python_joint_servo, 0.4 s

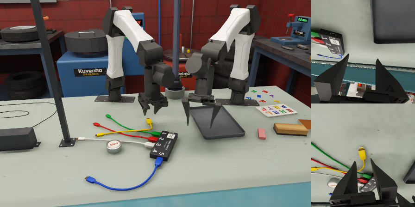R joints 42 12 107 57 92 19, 273 -101 51, 8 1 -100, -39 92 -2, 40. L joints 38 5 115 27 106 24, 382 86 71, 58 -11 -81, 17 99 -1, 75. Camera 1056 -8 493, -89 -8 -46, -8 100 -1
right.servo_j([0.728, 0.204, 1.870, 1.002, 1.614, 0.326])
right.gripper.move(0.040)
left.servo_j([0.660, 0.095, 2.002, 0.471, 1.842, 0.414])
left.gripper.move(0.075)

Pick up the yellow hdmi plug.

right.servo_j([0.725, 0.266, 1.943, 0.889, 1.621, 0.354])
